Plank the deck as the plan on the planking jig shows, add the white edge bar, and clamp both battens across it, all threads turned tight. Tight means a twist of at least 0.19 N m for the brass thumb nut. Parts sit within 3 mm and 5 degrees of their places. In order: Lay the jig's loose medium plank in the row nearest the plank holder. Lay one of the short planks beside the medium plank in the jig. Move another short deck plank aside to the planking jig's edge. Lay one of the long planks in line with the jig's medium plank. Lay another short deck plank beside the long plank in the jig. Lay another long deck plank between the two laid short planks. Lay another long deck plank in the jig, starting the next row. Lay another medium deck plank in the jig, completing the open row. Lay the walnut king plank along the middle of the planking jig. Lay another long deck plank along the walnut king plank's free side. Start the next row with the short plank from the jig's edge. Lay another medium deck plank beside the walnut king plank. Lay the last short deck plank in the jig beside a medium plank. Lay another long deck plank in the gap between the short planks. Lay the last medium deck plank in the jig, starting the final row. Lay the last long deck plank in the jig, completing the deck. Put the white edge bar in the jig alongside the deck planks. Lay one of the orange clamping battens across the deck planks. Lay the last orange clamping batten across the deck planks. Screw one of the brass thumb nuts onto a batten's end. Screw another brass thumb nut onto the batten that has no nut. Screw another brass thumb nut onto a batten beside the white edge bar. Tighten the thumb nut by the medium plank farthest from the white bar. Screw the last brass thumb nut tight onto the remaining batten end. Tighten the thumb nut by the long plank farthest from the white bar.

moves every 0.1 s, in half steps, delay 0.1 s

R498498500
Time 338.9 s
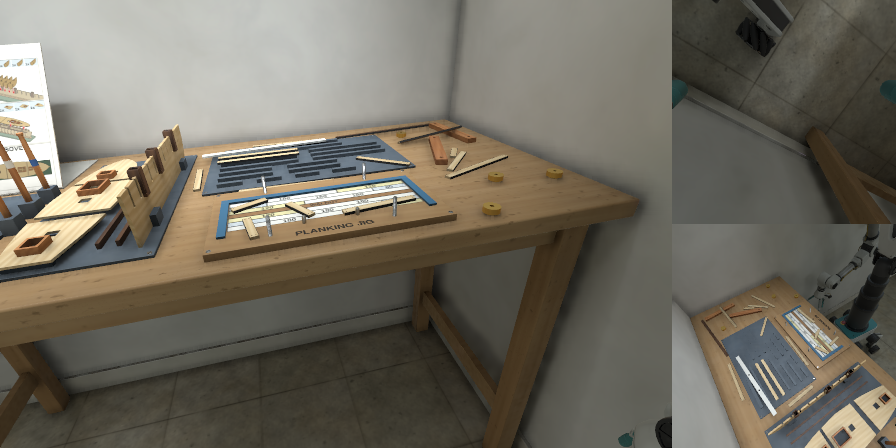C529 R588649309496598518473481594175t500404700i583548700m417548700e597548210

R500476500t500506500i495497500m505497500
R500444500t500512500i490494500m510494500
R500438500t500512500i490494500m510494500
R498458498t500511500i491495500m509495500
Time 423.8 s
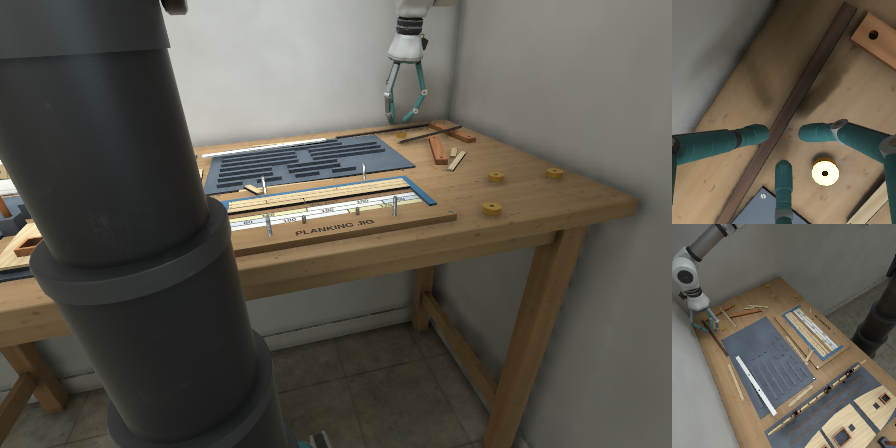C529 R537552487492598516533517407029t500479699i518511699m482510699e561445394

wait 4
R499494496
hold
hold
hold
R496506499500498500500
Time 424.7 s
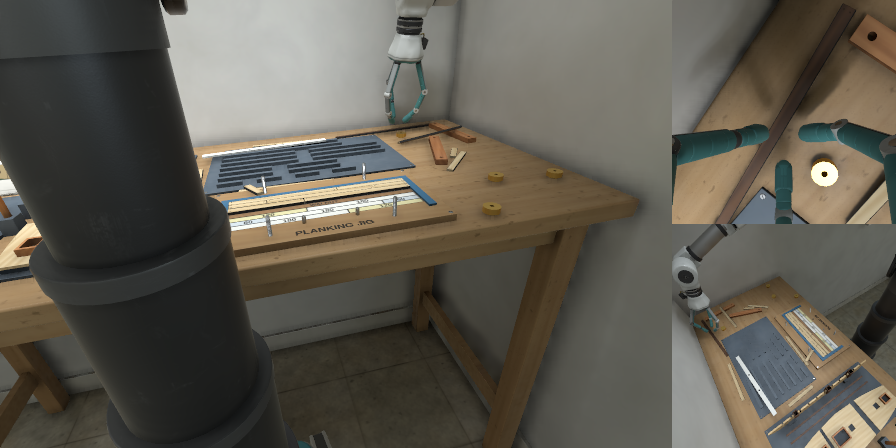C529 R537552487492598516533518407029t500479699i518511699m482510699e561445394

R496514499
R494522501498498498500
R494522501498500498500
R494520501
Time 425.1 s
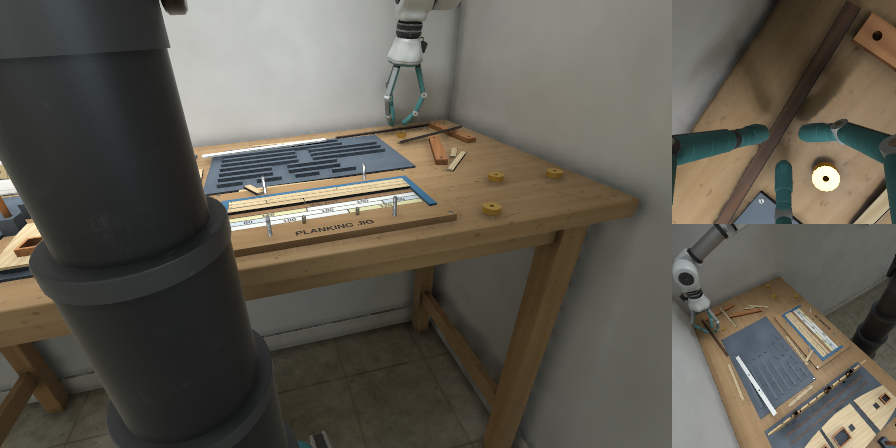C529 R537555487493599515534517408029t500479699i518511699m482510699e558447395

R496516499
R496510499500500500500
R498506498
hold
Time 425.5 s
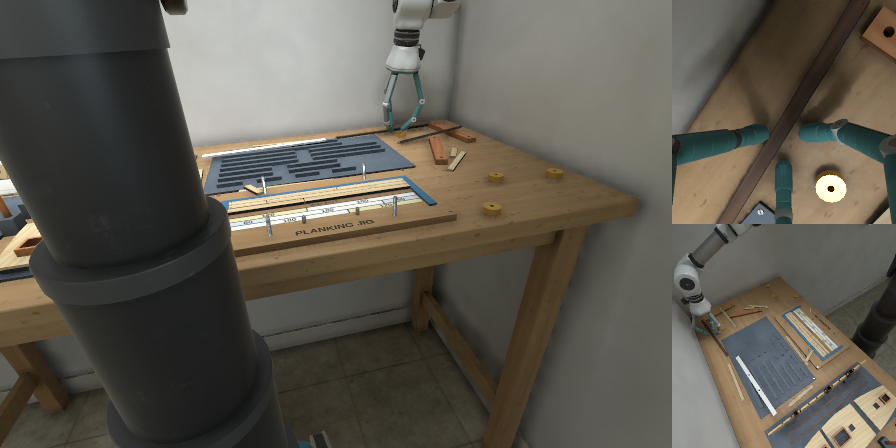C529 R537558488493599515534516407029t500479699i518511699m482510699e555449396

hold
hold
Rt500504500i496498500m504498500
hold
Rt500504500
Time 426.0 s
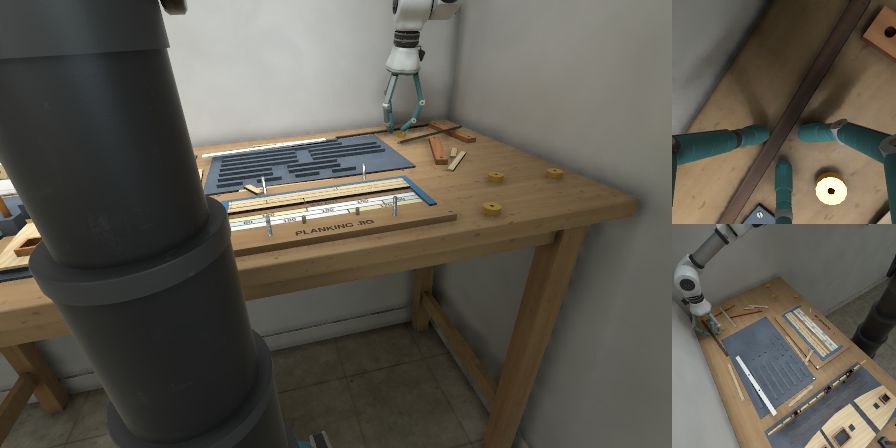C529 R537559488493599515534516407025t500481699i516509699m484509699e555449396

Rt500504500i497498500m504498500
Rt500504500i497498500
Rt500504500m503498500
Rt500504500i497499500m503498500
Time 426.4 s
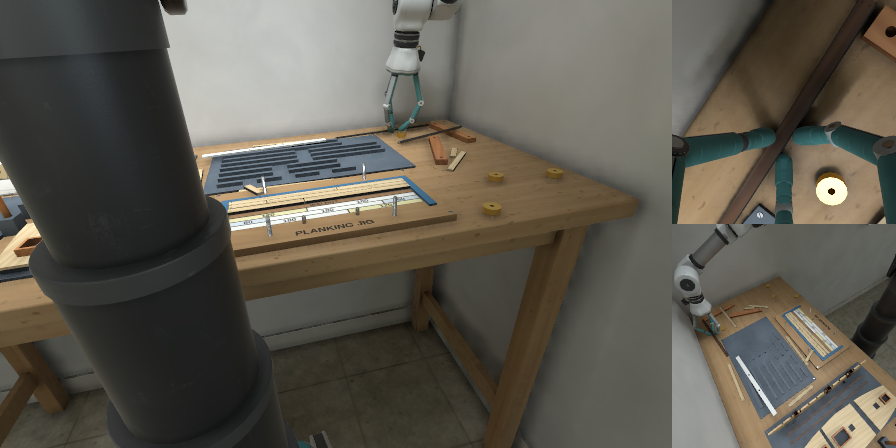C529 R537559488493599515534516407015t500486699i512507699m489507699e555449396

Rt500499500m503498500
Ri497498500m504498500
Ri497498501m504497500
Rm504498500
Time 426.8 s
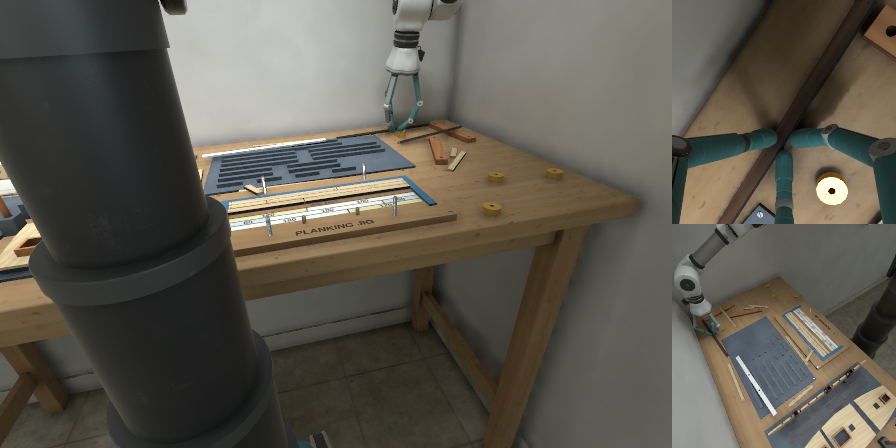C529 R536559488493599515534516407011t500486699i510506699m492505699e555449396

Ri496498500m504497500
Ri496497500m504497500
Ri496497500
Ri499499499m502499499
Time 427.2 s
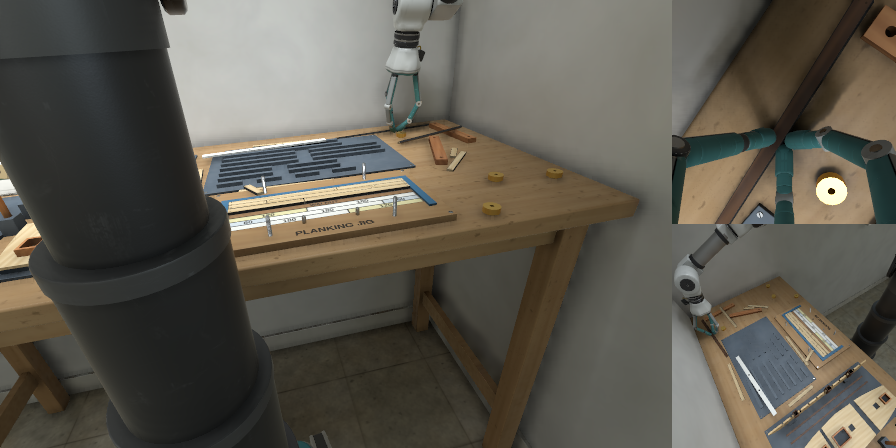C529 R537559488493599515534516407006t500485699i506503700m495503700e555449396

Rt500506498i492496496m508496496
Rt500512496i486493493m515492493
Rt500514495i482491492m518490491
R499486496
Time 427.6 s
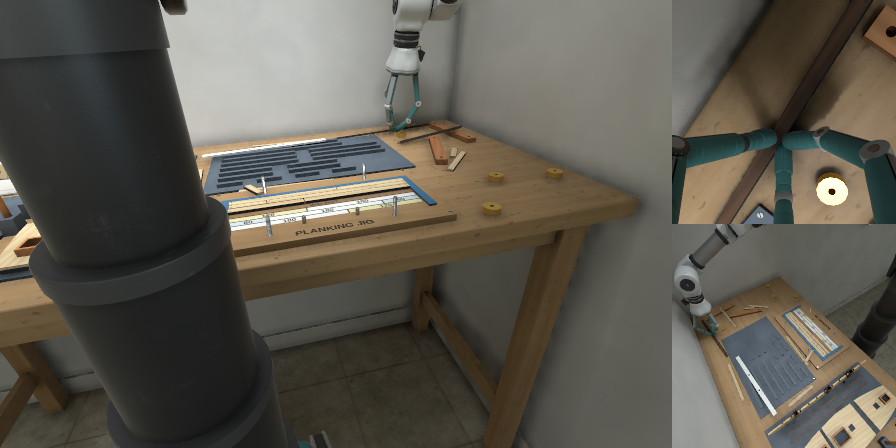C529 R536559488493599515534516407002t500487699i505502699m497502699e555449396

R501470492
R498446484
R492422467
R480420437498502500500e571444467
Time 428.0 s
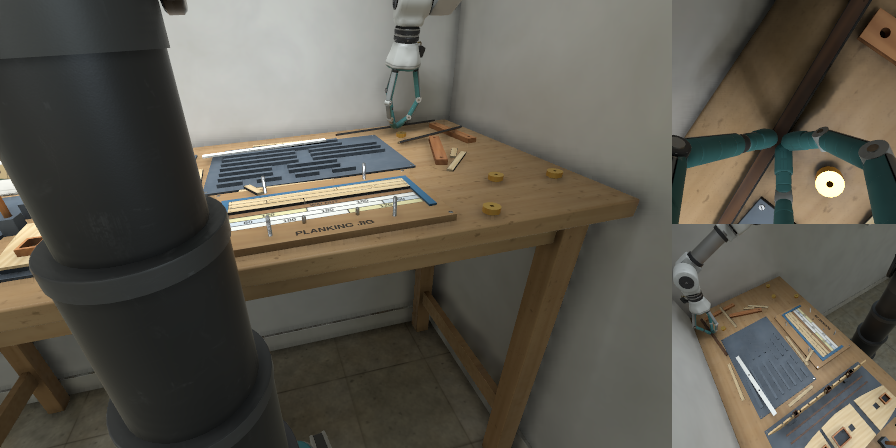C529 R537553487493599515534516407002t500487699i505502698m497501699e562445394

R467438403
R456464375496504499500
R451484358496504499500
R447494354496504497500
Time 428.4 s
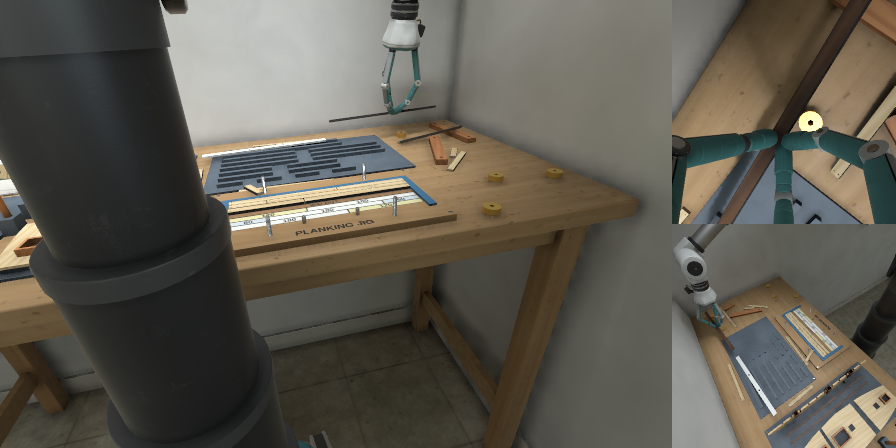C529 R531544470494599514532516407002t500487699i505502698m497501699e575436385

R446498351496504497500
R445496355496504499500
R447496354494506499500
R447498354494506499500
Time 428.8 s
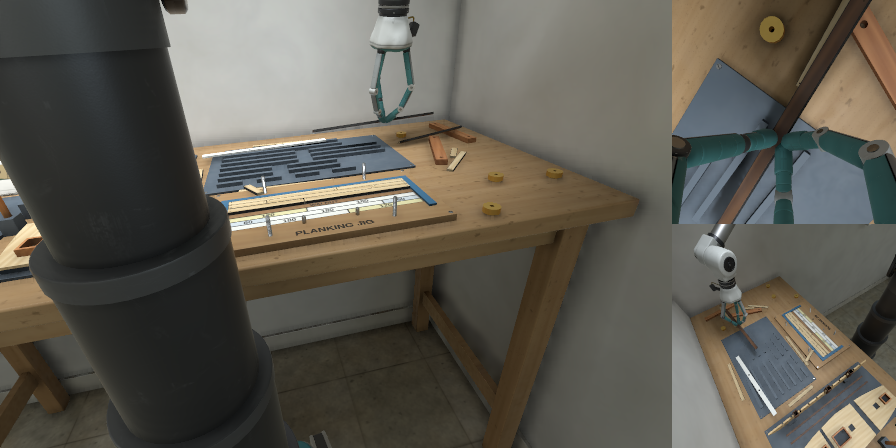C529 R522544445496599514530514406002t500487699i505502698m497501699e583432378

R447498354494506497500
R447498354494504497500
R447496356494504497500
R447498356494506497500
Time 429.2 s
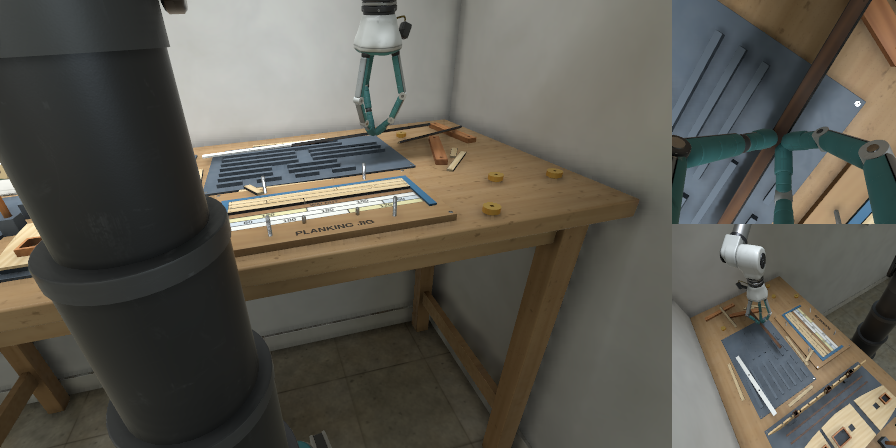C529 R514544419498599511527511404002t500487699i505502698m497501699e586431374

R447498356e500508498
R447498356496504499500e496514501
R449496358496504499500e489520507
R454502367496504497500
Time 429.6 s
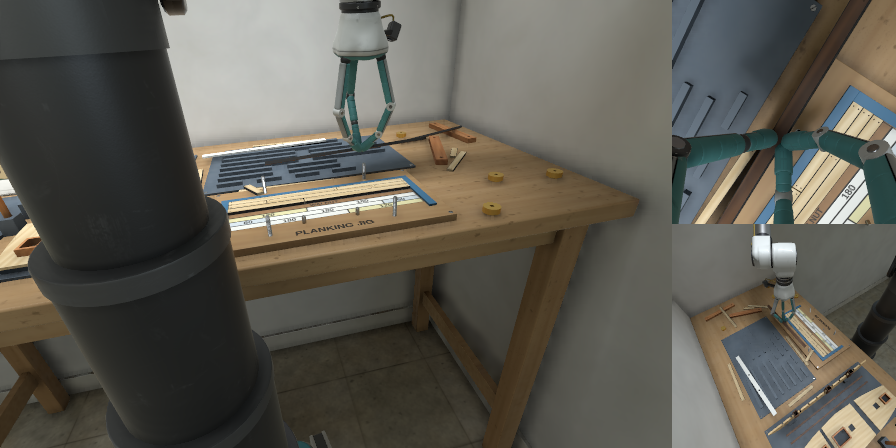C529 R505544394499600509524509403002t500487699i505502698m497501699e585434375

R459510385
R467520413498502500500
R478528440498502500500
R487526464
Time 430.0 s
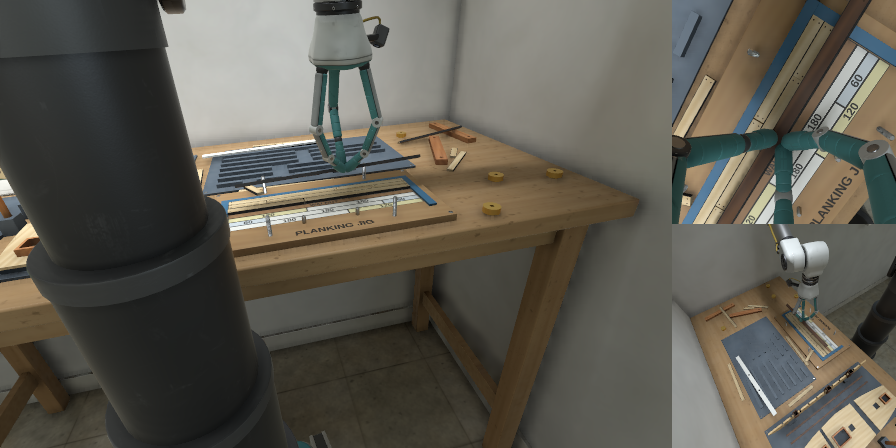C529 R499546375500600508523508403002t500487699i505502698m497501699e580442377

R494516483
R497506494
hold
hold
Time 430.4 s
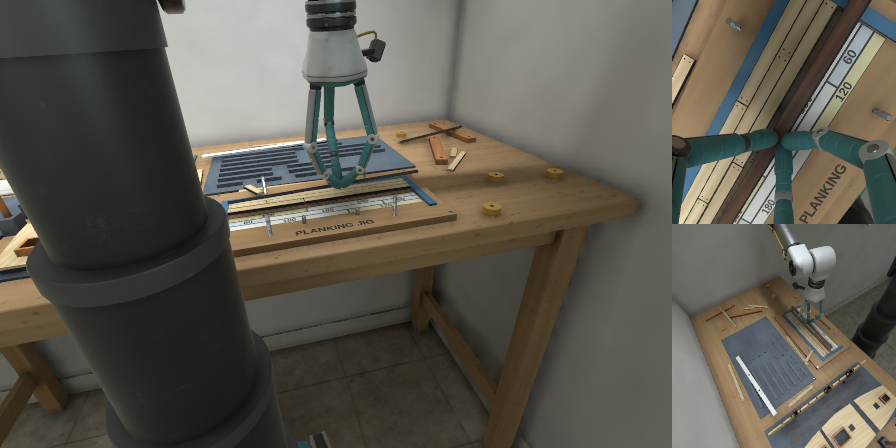C529 R498549372500600507522507403002t500487699i505502698m497501699e579444377

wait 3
R498498500
hold
hold
R498500498
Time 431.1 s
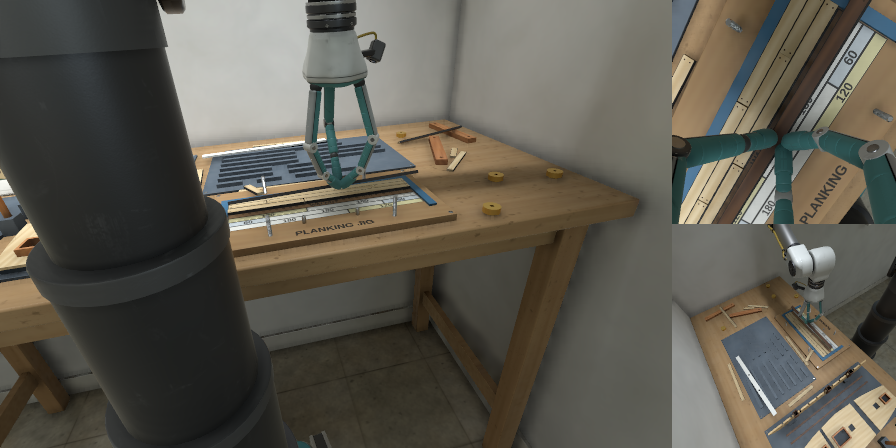C529 R498549372500600507522507403002t500487699i505502698m497501699e579444377

hold
hold
R498510498502500500500
R498522500504500503500
R498526500
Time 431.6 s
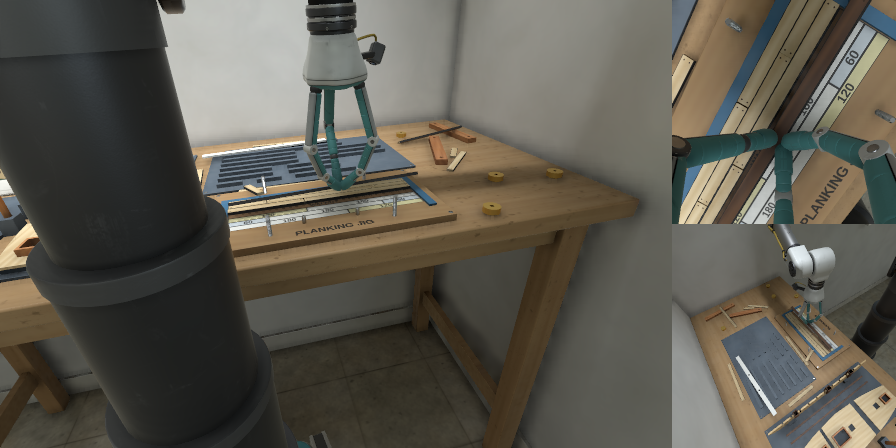C529 R497551372499600508522508403002t500487699i505502698m497501699e579445377

R498522498
R492514497
R489506494
R491504495500500502500
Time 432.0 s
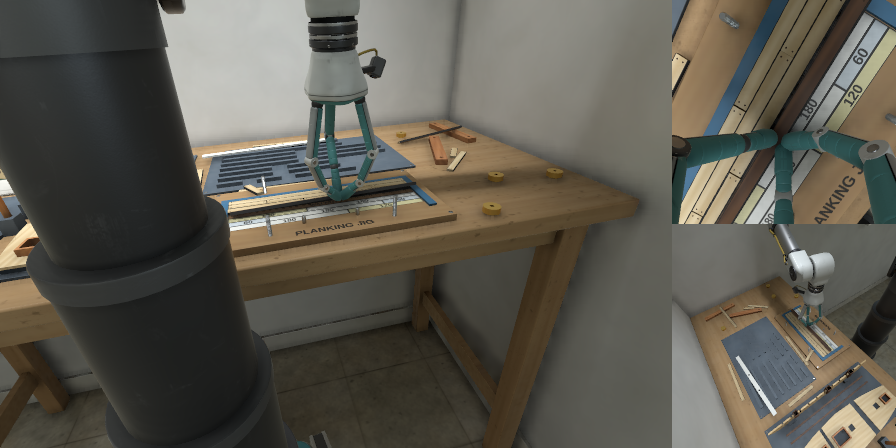C529 R497555372499600509522509403002t500487699i505502698m497501699e578447377

R496504497
R500504502500502502500
R499502506
R499498506500500502500
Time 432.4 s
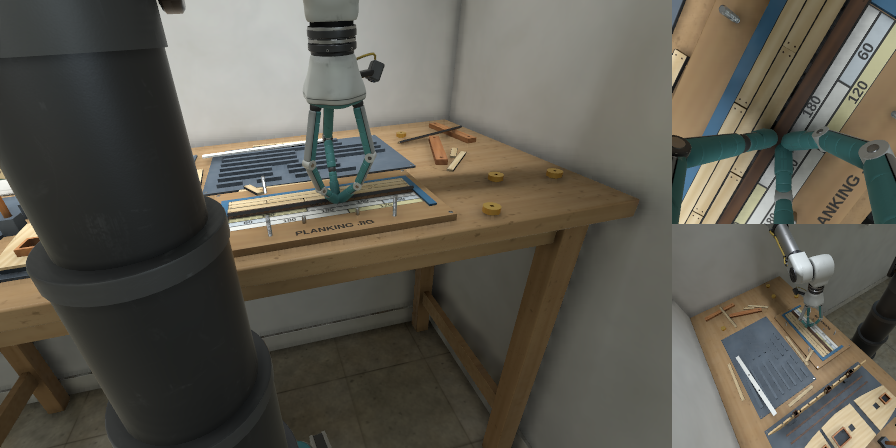C529 R496555373498600508521509403002t500487699i505502698m497501699e578447377

hold
Rm517490492
hold
hold
Rt500511496i486493494m514492493
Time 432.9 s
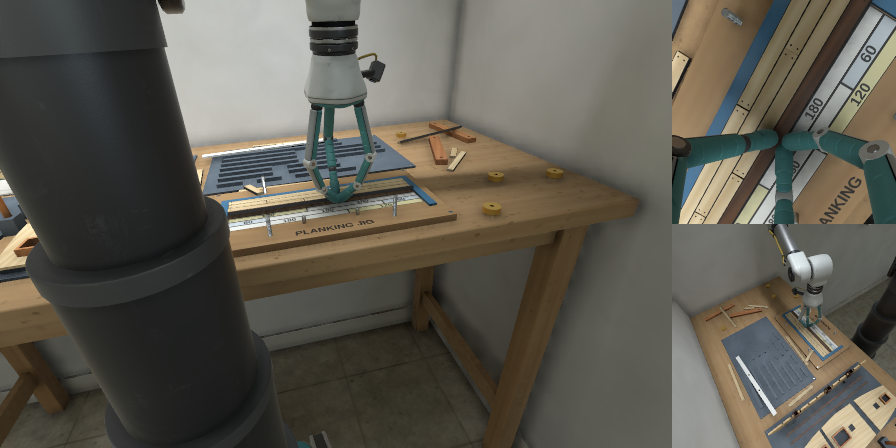C529 R496555373497600508522509403002t500487699i505502698m497502699e579446377

Rt500503498i497499497m503498497
Rt500495500i509506500m490506500
R498494500t500492501i513508501m485508501
R500480500t500491502m486507502
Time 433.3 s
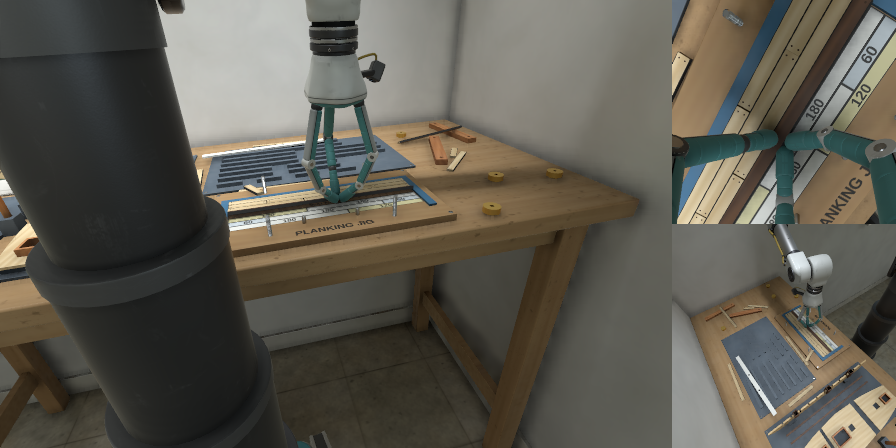C529 R496555373497600508522509403018t500483698i512507698m488507699e579446377

R505466505t500496501
R523454527500500498500m498501500
R541452554
R559466583498498498500
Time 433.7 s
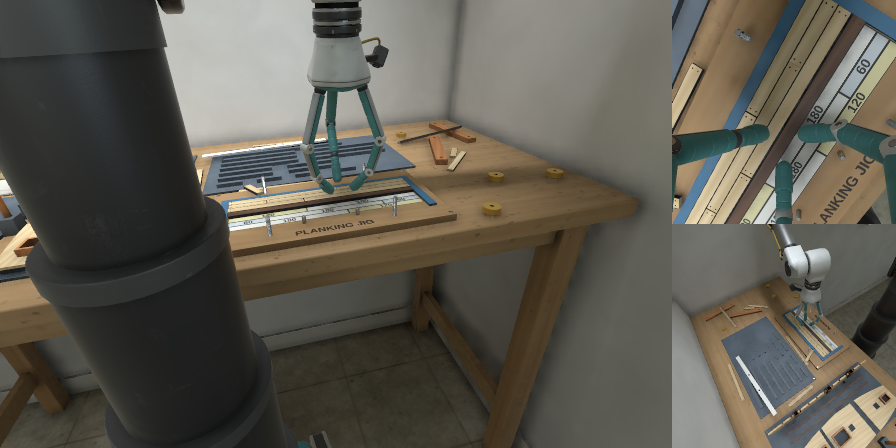C529 R500549378498600508522509403030t500479699i518511699m481511699e582440375

R575482603498496498500
R585494617499494496500
R588496621499494496500
R588496623499496496500
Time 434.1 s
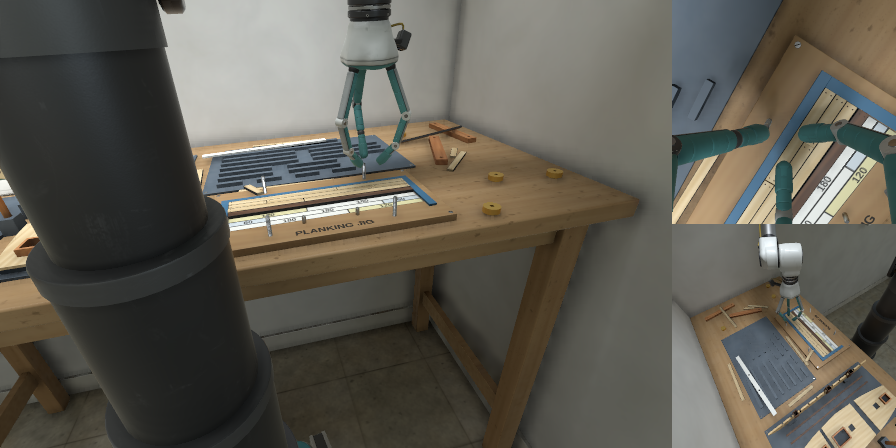C529 R514547398499600507525507403030t500479699i518511699m481511699e588431370

R586498623499496496500
R586498623499494494500
R586498621499494494500e494494511
R586496621499494494500e492498515
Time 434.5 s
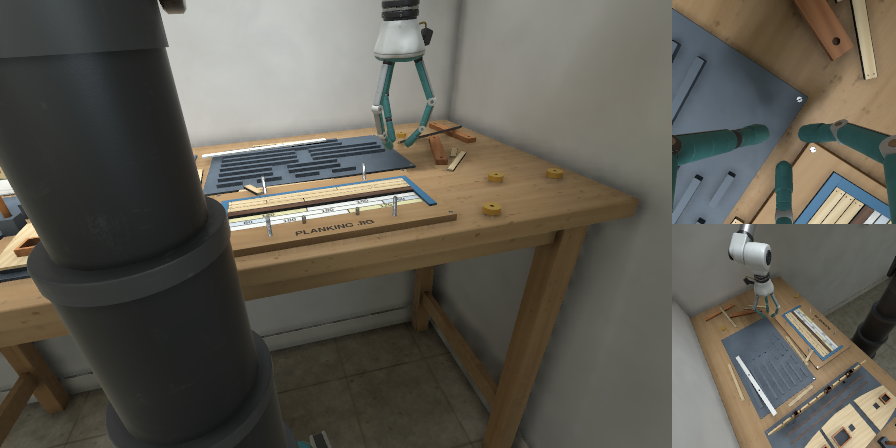C529 R530547420502600505528504404030t500479699i518511699m481511699e589428370

R586496621499494494500e485504524
R587496619499494494500
R589496619
R587496619501496496500
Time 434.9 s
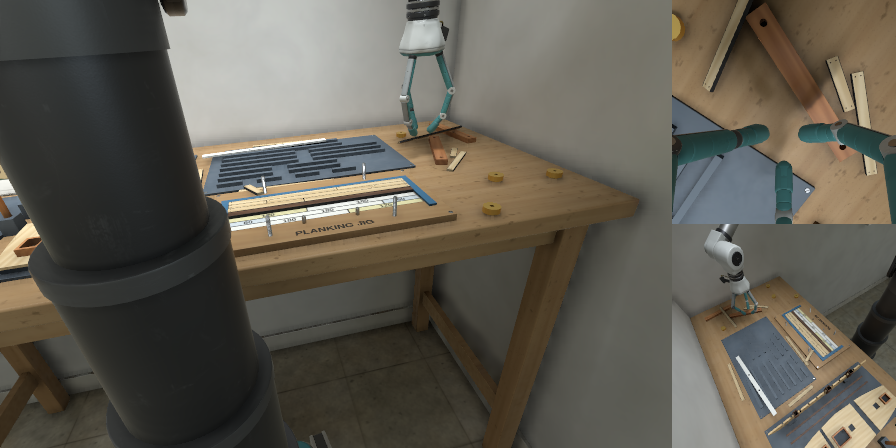C529 R545547442505600503531502405030t500479699i518511699m481511699e586430375

R585496617501496496500
R575498605501496496500
R563500587501496496500
R546506563501498496500
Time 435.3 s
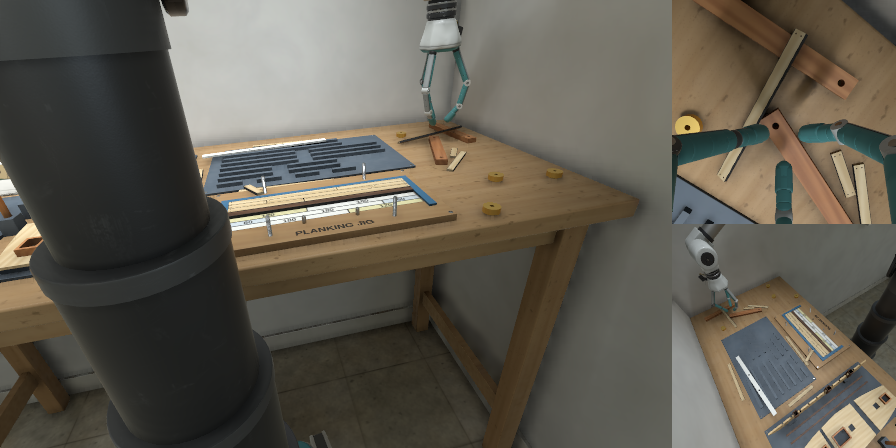C529 R559547461507600503533500406030t500479699i518511699m481511699e579434382

R531512541
R516512518
hold
R500498498
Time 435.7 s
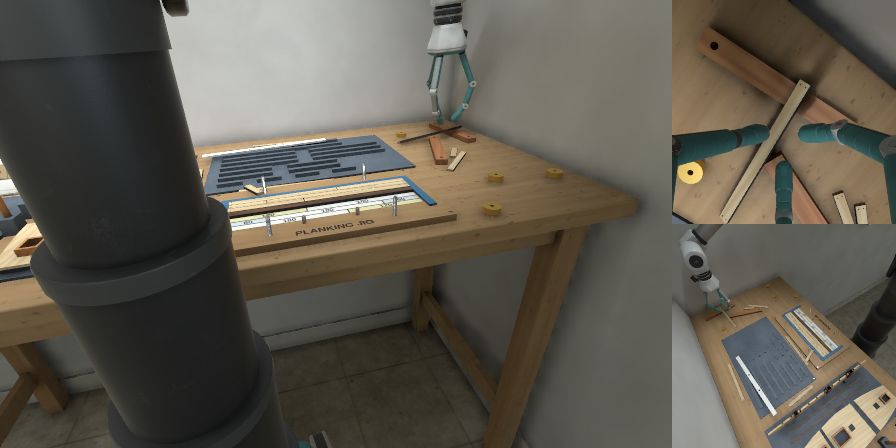C529 R564549467507600502534500406030t500479699i518511699m481511699e575437386

hold
hold
R498496498
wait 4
R500504500496500499500
R502514502492500499500
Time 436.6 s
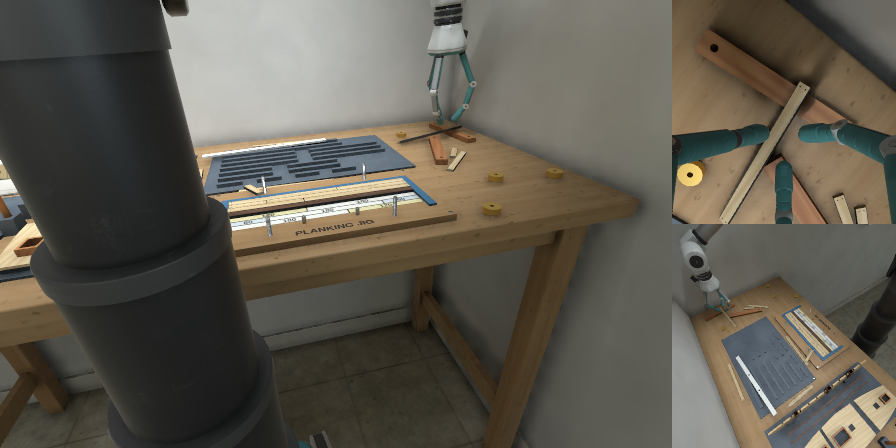C529 R564549467508600503534500406030t500479699i518511699m481511699e575437386

R501522504490500499500
R501524504490500497500
R502522500
R500516498496500497500
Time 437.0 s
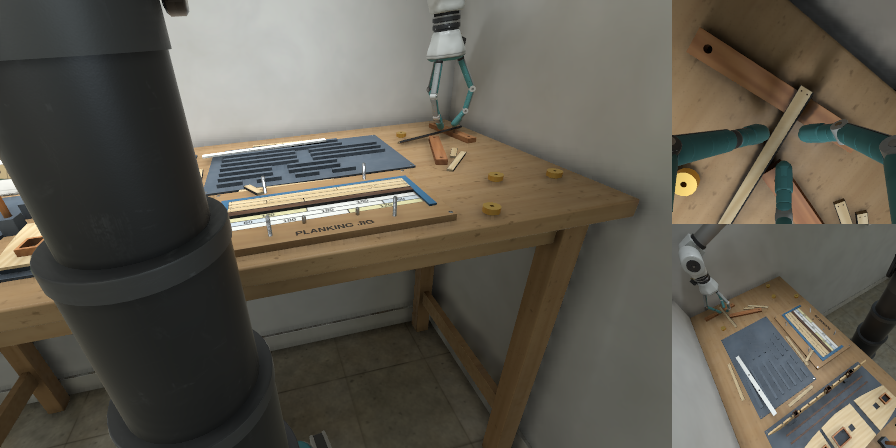C529 R565554468509600497534494406030t500479699i518511699m481511699e569441390

R499512496
R501506496
hold
hold
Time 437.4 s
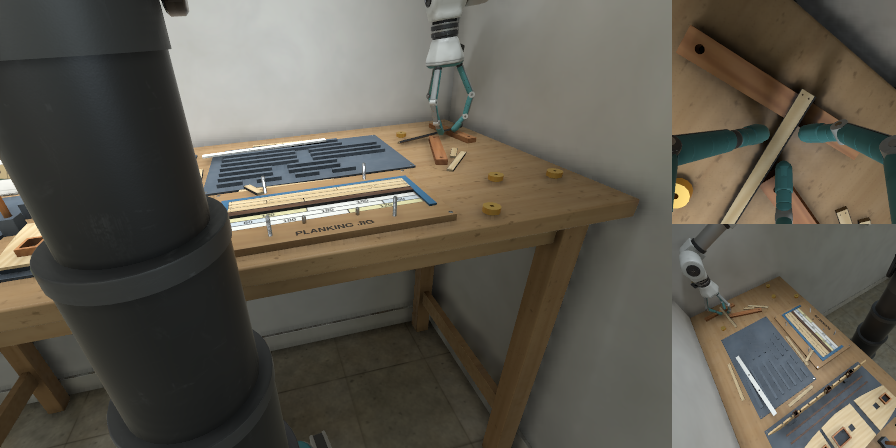C529 R565556468509599496533493406030t500479699i518511699m481511699e567442391

hold
R496488497
R496480497
R496470497
R496466497
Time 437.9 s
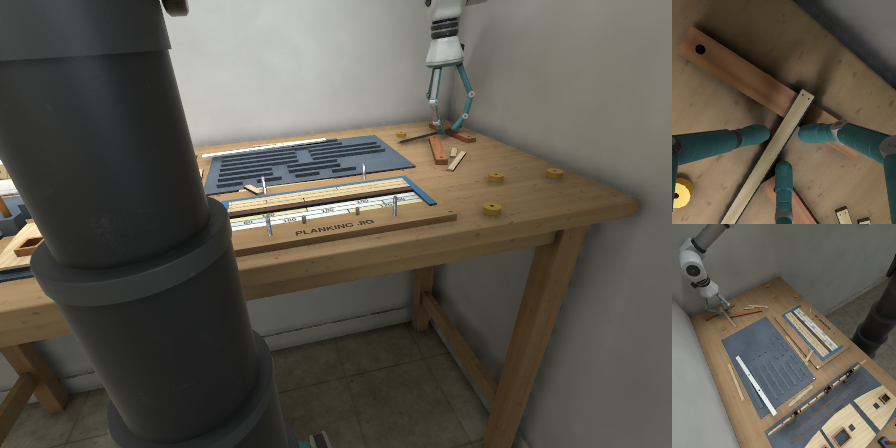C529 R565555468510599496534493406030t500479699i518511699m481511699e568441390

R496466497
R494472497
R496482497
hold
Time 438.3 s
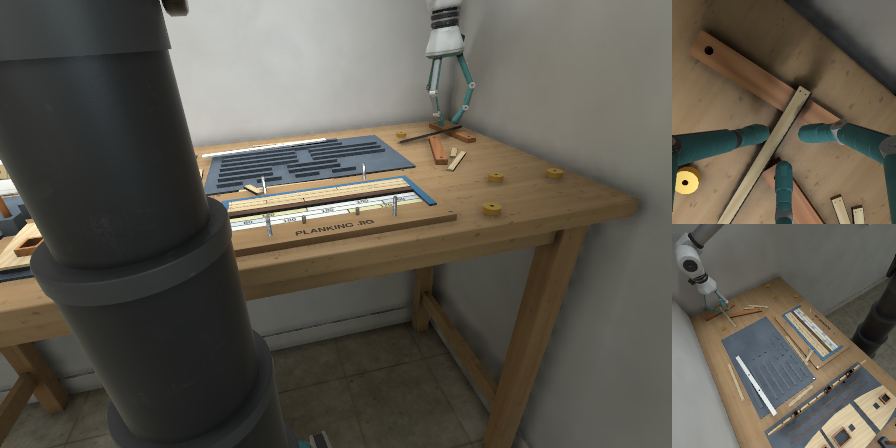C529 R564550468510599496534493406030t500479699i518511699m481511699e570439390

R498494498
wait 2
R501496494
R505496491500502500500 B500500503
R512496487500504500500 B500499506
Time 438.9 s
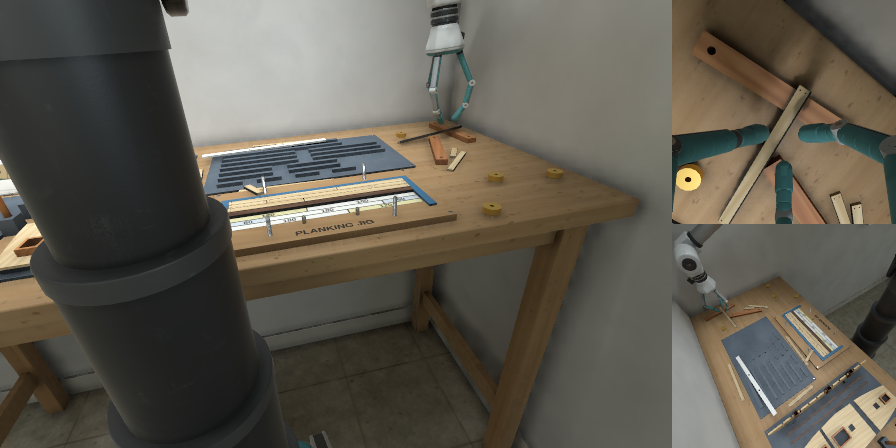C529 R564549468510599496534493406030t500479699i518511699m481511699e570438390

R519496482 B499499509
R525496477500506500500 B499498512
R532496472500508500500 B499498515
R539496469500508500500 B500498517
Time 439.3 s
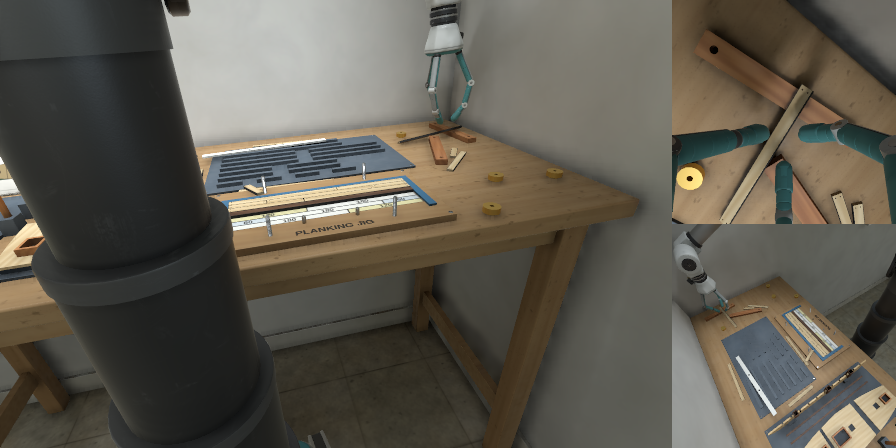C529 R564549468509599496534493406030t500479699i518511699m481511699e571438391

R543498465500508500500 B499498519
R548496462500510500500 B499497520
R550496458500510500500 B499497522
R552496457500510500500 B499497522
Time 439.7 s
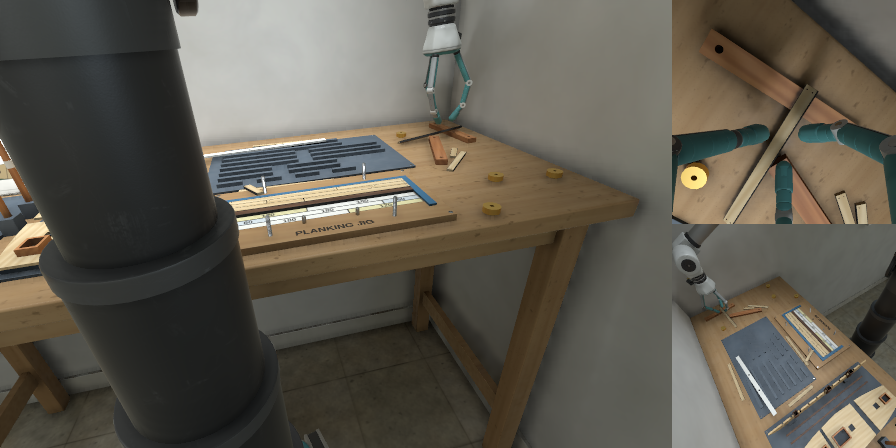C529 R563549469510599496534493406030t500479699i518511699m481511699e572435393

R552496459500510500500 B499497522
R552496459500512500500 B499497522
R552496461502512500500 B499497522
R548496462500510500500 B499498520
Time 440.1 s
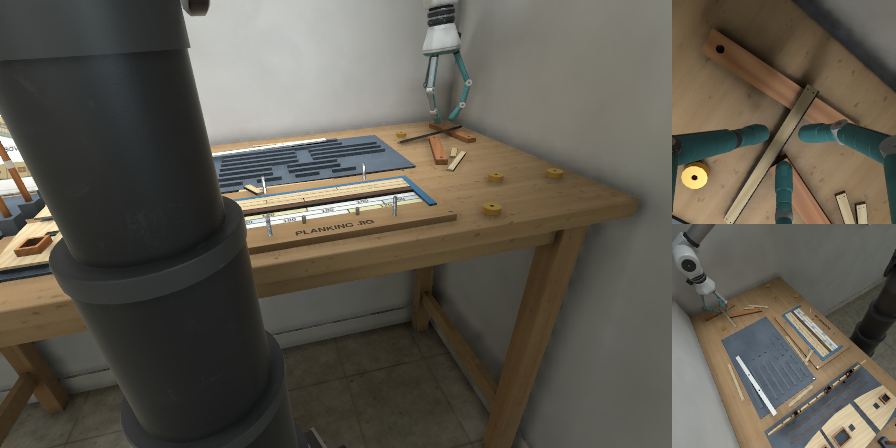C529 R563549469509599496534493406030t500479699i518511699m481511699e574433395

R545496464500508500500 B499498518
R539496467500508500500 B499498517
R534496470500508500500 B499498515
R530496476 B499498512
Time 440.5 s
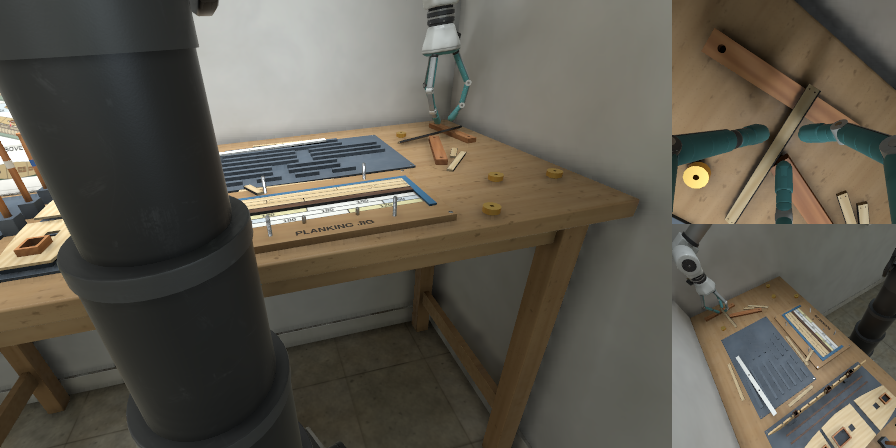C529 R562549469509599496534493406030t500479699i518511699m481511699e574430397

R523496481500504500500 B500499508
R514496486 B500499505
R507496491500502500500
hold
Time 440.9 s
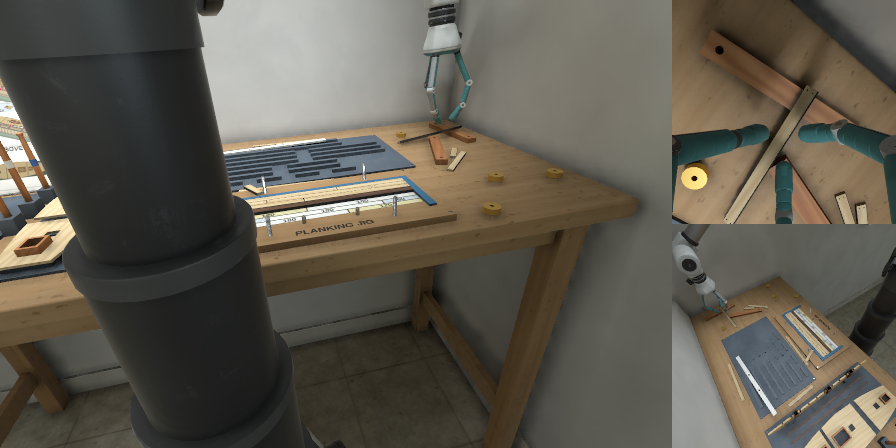C529 R563549469509599496534493406030t500479699i518511699m481511699e575428397

hold
R499496496
hold
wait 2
R496486497
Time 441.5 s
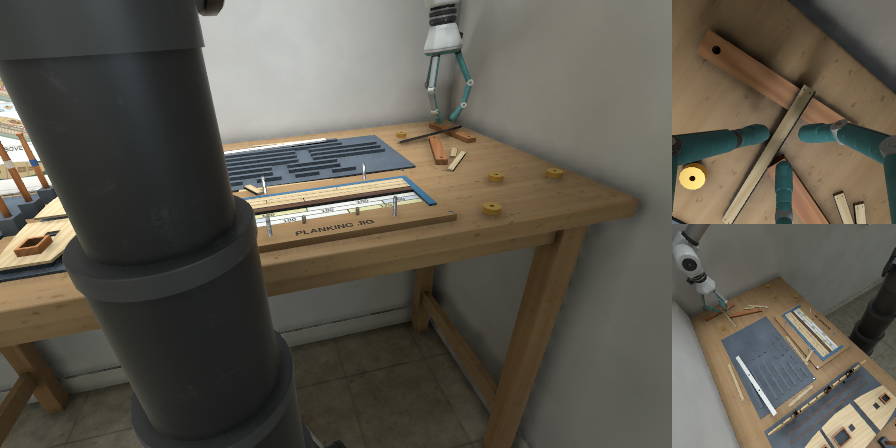C529 R564549469509599496534493406030t500479699i518511699m481511699e575428397

R490478497498500500500
R478480501481502493500
R465492503463504487500
R463508505460504484500
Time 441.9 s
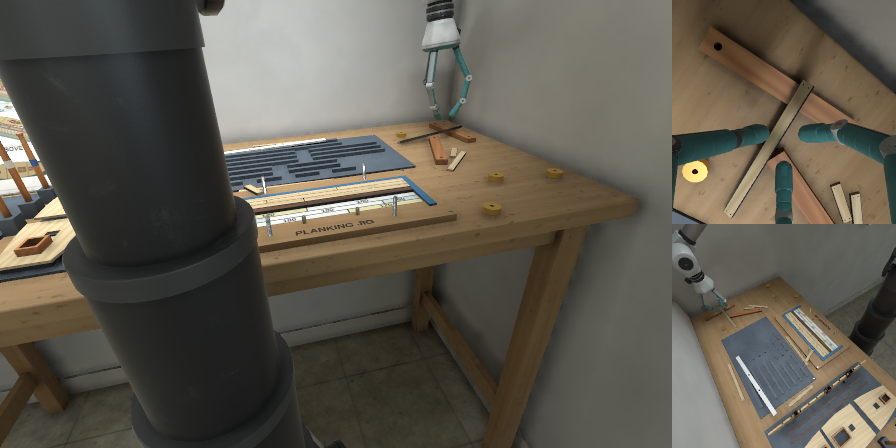C529 R561547468512598486532483407030t500479699i518511699m481511699e570431401

R472516500469504488500
R487512494483502492500
hold
hold
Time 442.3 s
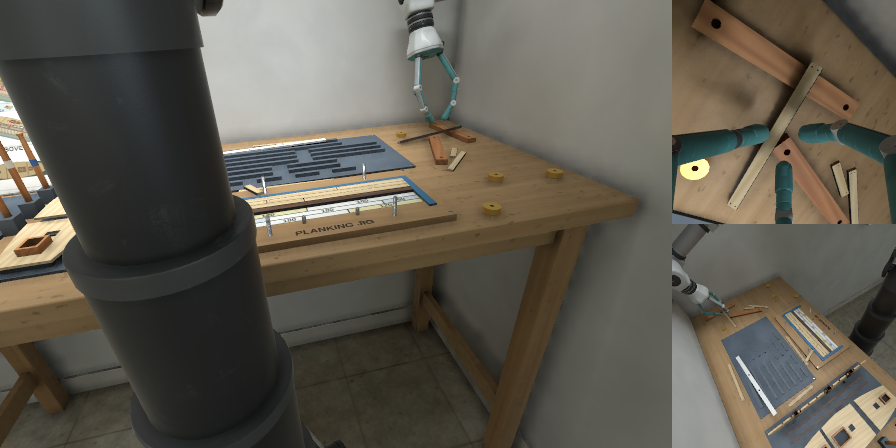C529 R558549468517594472530468410030t500479699i518511699m481511699e559438408

hold
hold
hold
hold
R499496494
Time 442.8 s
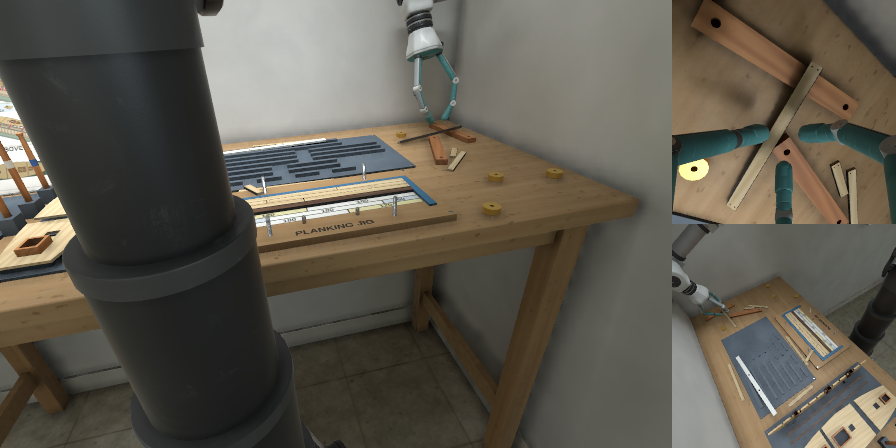C529 R558549468518594472530468410030t500479699i518511699m481511699e558438409

hold
hold
R499496496
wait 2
R501504494
R501512492
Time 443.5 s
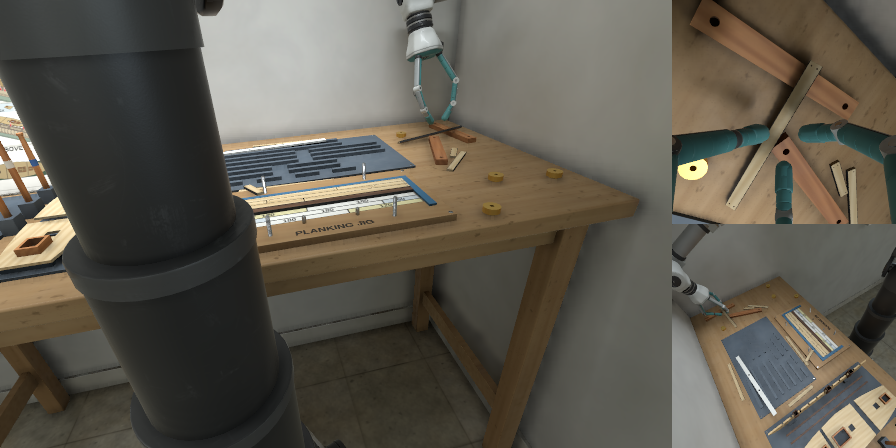C529 R558549468518594472530468410030t500479699i518511699m481511699e559438408

R503520490
R501522490
R504520488
R504516488
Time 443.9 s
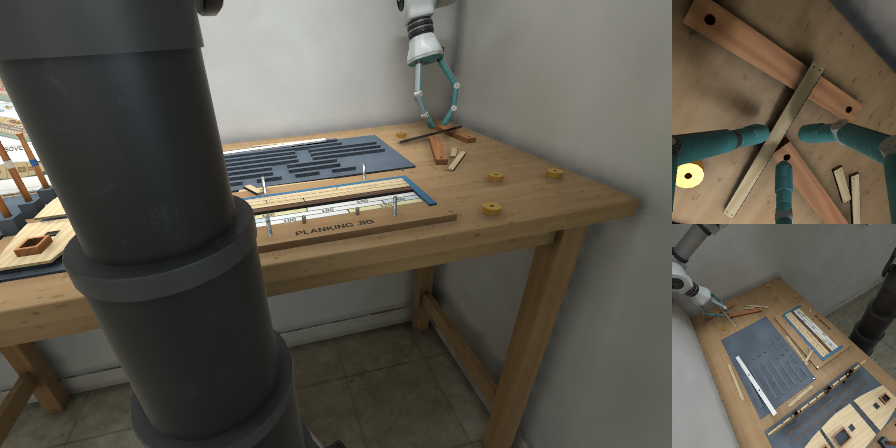C529 R558553467518594472530468410030t500479699i518511699m481511699e558441408

R503510492
R501506494
hold
hold
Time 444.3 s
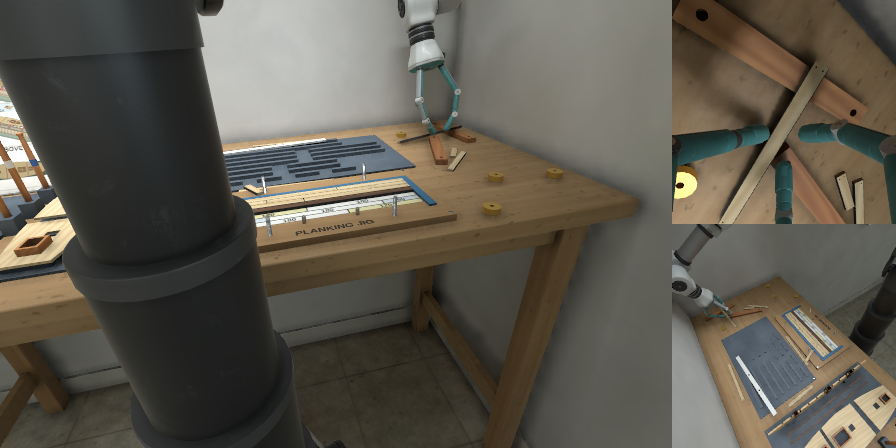C529 R559556466518594472530468410030t500479699i518511699m481511699e557442408

hold
Rt500503500i498499500m502499500
Rt500505500i496498500m504498500
Rt500505500i496498500m504498500
Rt500505500i496497500m504498500
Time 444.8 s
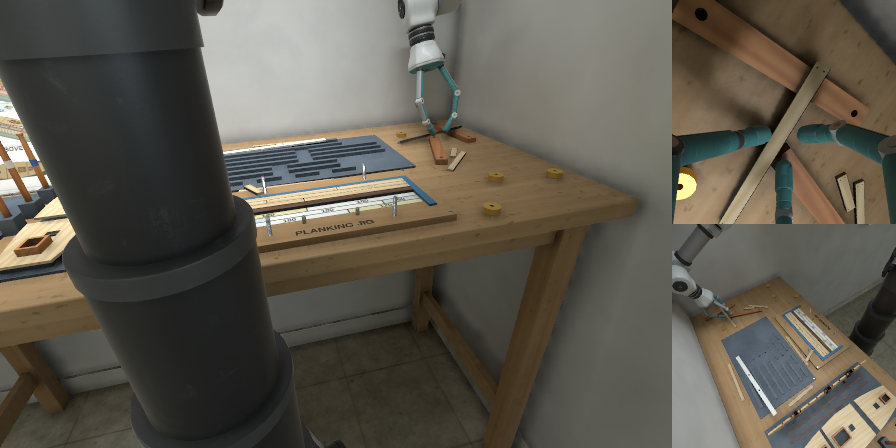C529 R559556466518594472530468410023t500483699i515509699m484509699e557442408

Rt500505500i496497500m504498500
Rt500501500i496497500m504498500
Rt500499500i496497500m504497500
Ri496497500m504497500
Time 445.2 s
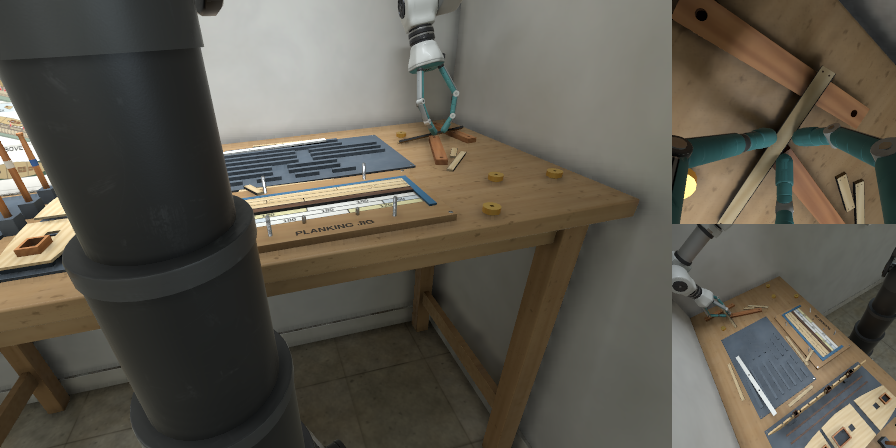C529 R559556466518594472530468410015t500485700i511507700m489507699e557441408

Ri495496500m499500500
Ri495496500
Ri495496500
Ri494495499
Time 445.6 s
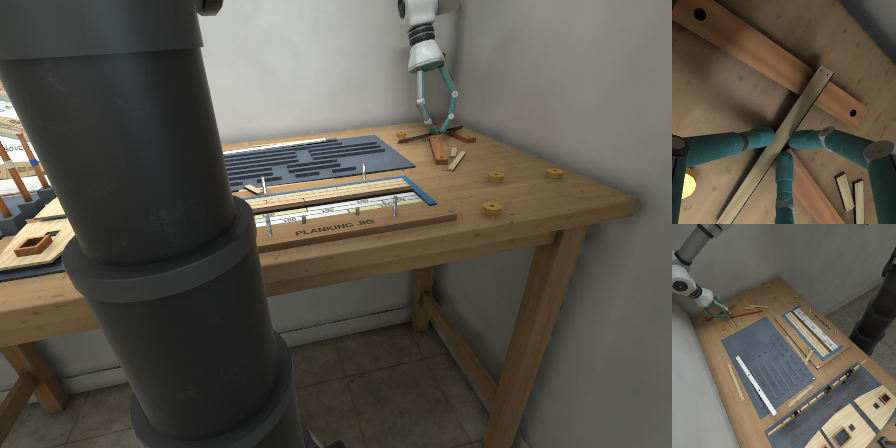C529 R559556466518594472529468410013t500484700i507506701m489507700e557441408

Rt500506498i493494496m507496498
Rt500509497i491492495m510494496
R497494495
R495480495t500506498i493493496m508495497
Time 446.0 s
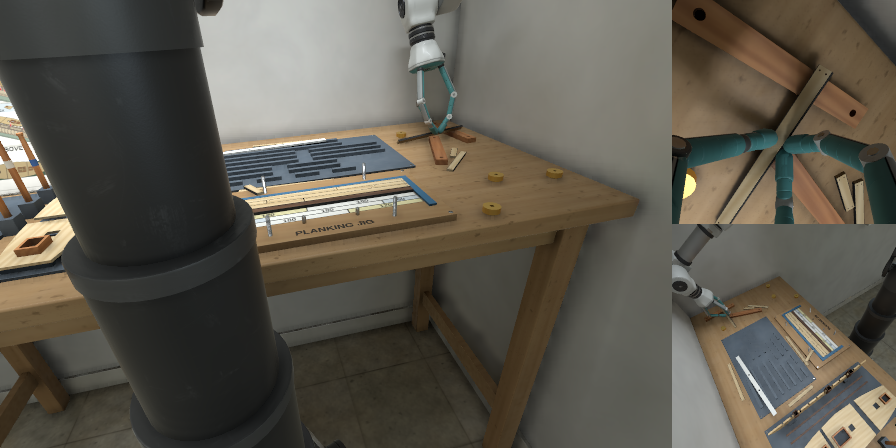C529 R559556466518594472530468410004t500488698i503504699m493504698e557441408

R489460492t500507498i491492496m509495497
R480436469504502503500t500509497i490492495m510495496
R468426439506502503500t500510497i489492495m511494496
R453442401509504505500t500511496i487491494m512493495
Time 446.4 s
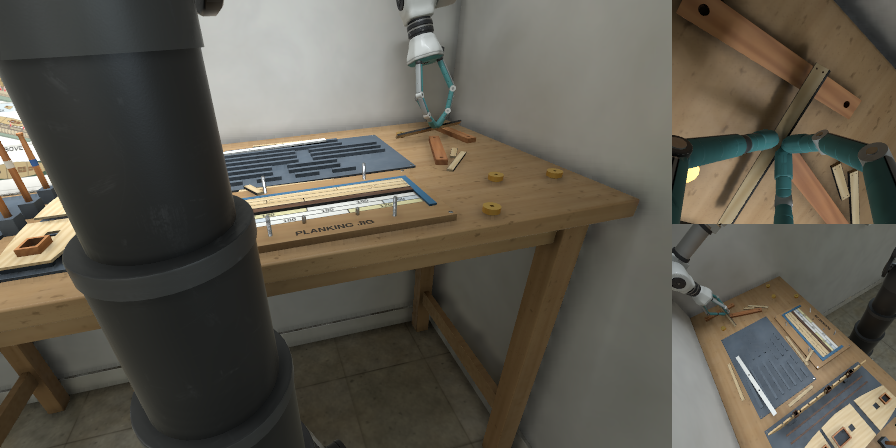C529 R557549463517595473529469409003t500488699i502503698m494503698e566434404

R439468371511504508500t500512496i486490493m513493494
R429486353513504510500
R426494347513504510500
R424496346515506512500
